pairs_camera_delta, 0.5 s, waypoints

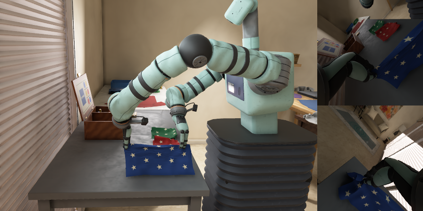R 90 152 946, -3 97 23, 9 23 -97, 0, tips 12 32 105, 18 42 105, 4 42 105. L -120 148 931, -3 97 24, 9 24 -97, 0, tips 13 -31 105, 19 -43 106, 6 -40 105. Base. Camera 478, 3 -97 -24

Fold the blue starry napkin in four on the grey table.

R: position x=+8 y=-31 z=-26 rotation rx=+0.2 ry=+0.1 rz=+0.0 thumb thumb_x=+3 thumb_y=+22 thumb_z=-9 index index_x=-2 index_y=-13 index_z=-6 middle middle_x=-1 middle_y=-6 middle_z=-3 | L: position x=+9 y=-28 z=-29 rotation rx=+0.0 ry=+0.1 rz=-0.2 thumb thumb_x=+2 thumb_y=-20 thumb_z=-8 index index_x=-3 index_y=+13 index_z=-6 middle middle_x=-2 middle_y=+6 middle_z=-4 | base forward=+0 left=+0 turn_left=+0.0
